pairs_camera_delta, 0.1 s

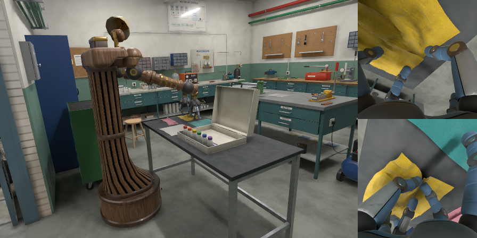R 171 -36 2245, 5 97 26, -96 12 -26, 0, tips 0 2 176, 116 0 177, 0 21 175, -116 0 176. L 80 -71 2410, 5 97 25, -93 13 -34, 50, tips 0 34 179, 145 0 157, 0 -35 179, -146 0 157. Base. Camera 590, -5 -97 -26

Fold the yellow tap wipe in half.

R: position x=+1 y=+0 z=+1 rotation rx=+0.0 ry=+0.6 rz=+0.2 thumb thumb_x=+0 thumb_y=+15 thumb_z=-11 index index_x=+0 index_y=+0 index_z=+0 middle middle_x=+0 middle_y=-21 middle_z=-12 ring ring_x=+0 ring_y=+0 ring_z=+0 | L: position x=+0 y=+4 z=+1 rotation rx=+0.1 ry=+0.1 rz=-0.1 grip=+1 thumb thumb_x=+0 thumb_y=+0 thumb_z=+0 index index_x=+0 index_y=+0 index_z=+0 middle middle_x=+0 middle_y=+0 middle_z=+0 ring ring_x=+1 ring_y=+0 ring_z=+0 | base forward=+0 left=+0 turn_left=+0.0
